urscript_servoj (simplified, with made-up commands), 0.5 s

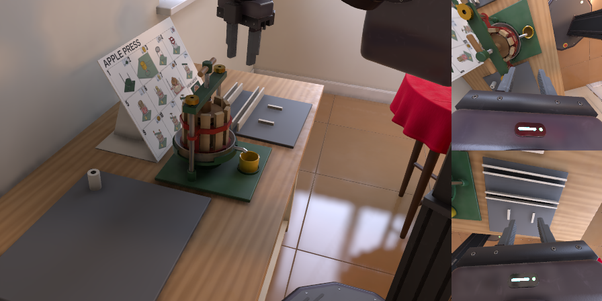R joints 100 13 -126 63 -64 23 101, 602 -132 221, 0 0 -100, 66 -75 0, 42. L joints 127 48 -119 133 -73 17 -94, 362 174 339, 1 -1 -100, -100 -8 0, 44. Torso joints 822. Base. Camera -249 794 663, 60 -58 -55, -67 -74 5
right: servoj([1.7379, 0.2240, -2.1911, 1.0958, -1.1087, 0.4003, 1.7686])
right: rq_move(158)
left: servoj([2.2118, 0.8309, -2.0781, 2.3132, -1.2724, 0.2901, -1.6464])
left: rq_move(152)
set_torso([0.822])
set_base([0.000, 0.000, 0.0000])

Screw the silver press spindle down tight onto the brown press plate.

halt
